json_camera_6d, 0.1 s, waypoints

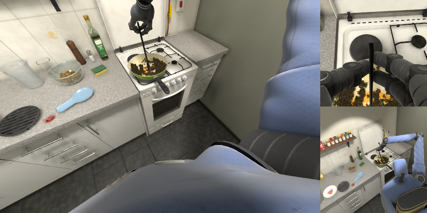R -115 -447 624, -25 -6 97, 93 -30 22, 0, tips 0 -15 176, 15 5 177, -15 8 177. Base. Camera 510, 0 -58 -82
{"arm": {"position": [-0.115, -0.447, 0.624], "rotation": [-0.273, -0.953, -0.133, 0.928, -0.297, 0.224], "gripper": 0.000, "thumb": [0.000, -0.015, 0.176], "index": [0.015, 0.005, 0.177], "middle": [-0.015, 0.008, 0.177]}, "base": [0.000, 0.000, 0.000]}

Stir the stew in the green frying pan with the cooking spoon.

{"arm": {"position": [-0.115, -0.464, 0.648], "rotation": [-0.337, -0.942, -0.001, 0.887, -0.318, 0.334], "gripper": 0.000, "thumb": [0.000, 0.007, 0.165], "index": [0.015, -0.017, 0.165], "middle": [-0.015, -0.005, 0.171]}, "base": [0.000, 0.000, 0.000]}
